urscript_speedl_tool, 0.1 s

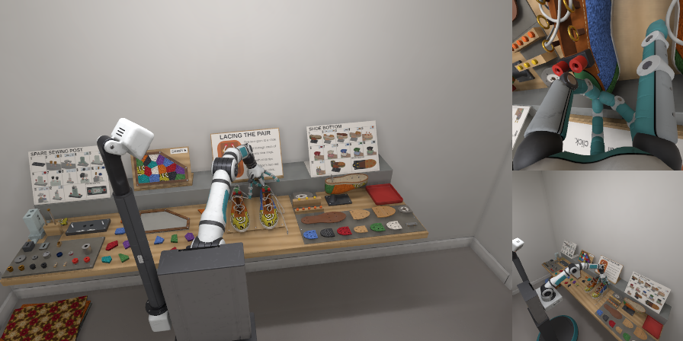R -16 1083 1573, 35 94 0, -35 13 93, 2, tips 0 -8 132, 98 -32 141, 7 6 133, -6 8 133, -89 -29 145. Base. Camera 1203, -3 53 85, 100 5 0

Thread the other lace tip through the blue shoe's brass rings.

speedl(in_tool([0.018, 0.007, 0.007, 0.00, 0.00, 0.00]), a=5)
rq_move(255)
set_thumb([0.005, -0.013, 0.009])
set_index([-0.005, -0.004, 0.009])
set_middle([0.015, 0.005, 0.010])
set_ring([-0.016, 0.011, 0.011])
set_little([0.000, 0.000, 0.000])
set_base([0.000, 0.000, 0.00])
